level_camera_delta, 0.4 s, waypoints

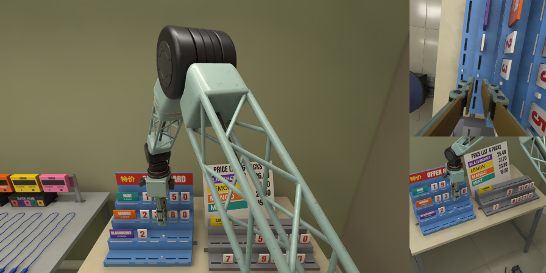R -193 649 678, -1 100 0, 0 0 100, 18. Base. Camera 857, 0 34 94, 100 0 0

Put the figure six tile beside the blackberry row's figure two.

R651508500499500499500 B500500500
